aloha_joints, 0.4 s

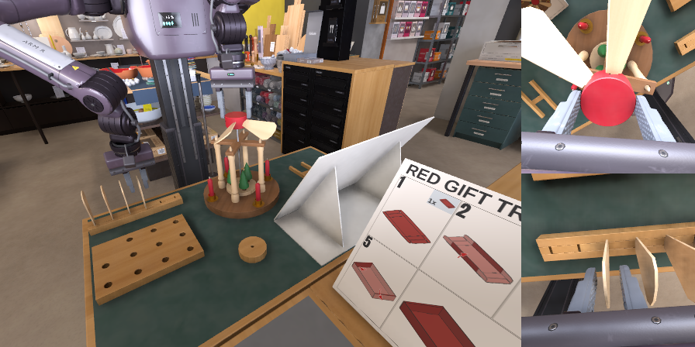R joints 73 58 -112 109 -64 -13 -41, 316 -261 97, -18 0 -98, 0 -100 0, 26. L joints 105 17 -111 108 -70 9 -38, 405 26 278, 0 0 -100, -62 -78 0, 63. Torso joints 885. Base. Camera 1029 -287 483, -73 46 -50, 54 84 -3
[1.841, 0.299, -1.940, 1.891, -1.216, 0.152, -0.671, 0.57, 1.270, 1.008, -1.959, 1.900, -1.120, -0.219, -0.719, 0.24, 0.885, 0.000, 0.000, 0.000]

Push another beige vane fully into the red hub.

[1.840, 0.299, -1.941, 1.891, -1.216, 0.151, -0.671, 0.48, 1.209, 0.966, -1.975, 1.823, -1.048, -0.238, -0.760, 0.24, 0.885, 0.000, 0.000, 0.000]
